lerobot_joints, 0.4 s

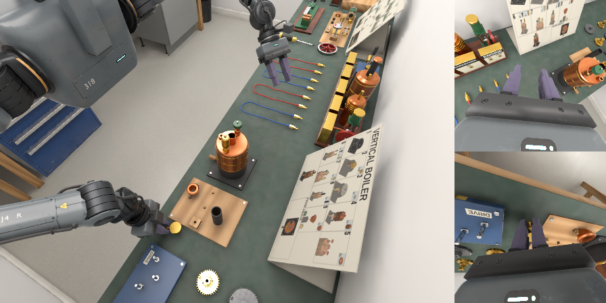R joints 96 65 -122 124 -50 -19 113, 405 -275 33, 24 15 -96, -47 88 2, 12. L joints 120 72 -120 116 -39 1 -79, 562 273 260, 59 -43 -69, -58 -81 1, 38. Torso joints 523. Base. Camera 701 -378 779, -27 50 -82, 89 45 -2
{"right_j1.pos": 95.8, "right_j2.pos": 65.5, "right_j3.pos": -122.3, "right_j4.pos": 124.5, "right_j5.pos": -49.9, "right_j6.pos": -19.2, "right_j7.pos": 113.4, "right_grip.pos": 13, "left_j1.pos": 120.4, "left_j2.pos": 71.5, "left_j3.pos": -120.3, "left_j4.pos": 116.1, "left_j5.pos": -38.7, "left_j6.pos": 0.7, "left_j7.pos": -79.3, "left_grip.pos": 40, "t1.pos": 522.8, "forward.pos": 0.0, "left.pos": 0.0, "turn_left.pos": 0.0}

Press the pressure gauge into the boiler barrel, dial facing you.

{"right_j1.pos": 98.5, "right_j2.pos": 72.4, "right_j3.pos": -118.9, "right_j4.pos": 124.6, "right_j5.pos": -36.5, "right_j6.pos": -4.9, "right_j7.pos": 93.7, "right_grip.pos": 0, "left_j1.pos": 116.4, "left_j2.pos": 62.5, "left_j3.pos": -118.5, "left_j4.pos": 115.0, "left_j5.pos": -29.7, "left_j6.pos": 9.2, "left_j7.pos": -84.0, "left_grip.pos": 55, "t1.pos": 524.2, "forward.pos": -0.1, "left.pos": 0.0, "turn_left.pos": 0.0}
